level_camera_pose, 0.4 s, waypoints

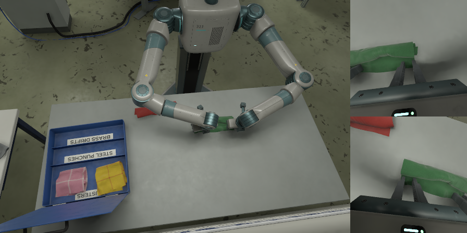R 181 1149 503, -6 97 25, 97 0 26, 26. L 373 1149 517, -3 97 26, 99 0 12, 26. Base. Camera 2045, 3 89 45, 100 -4 0
R545787376494597525597500526026 L593787379497597526599500512026 B500500500

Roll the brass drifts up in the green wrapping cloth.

R546788376494597525597500526017 L593788380497597525599500512017
